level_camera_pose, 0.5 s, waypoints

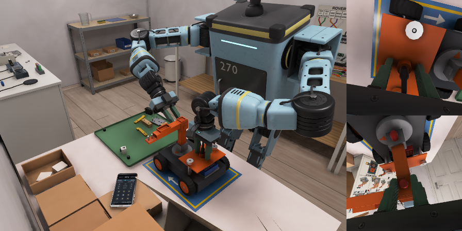R 5 519 820, 53 59 -61, 77 -4 64, 24. L 99 588 707, 0 100 0, -63 0 77, 42. Base. Camera 1517, -1 51 86, 100 2 0
R501630455553559439577496564024 L525647427500600500437500577042 B500500500

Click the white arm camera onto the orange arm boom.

R493629460549566443573505568024 L525634426
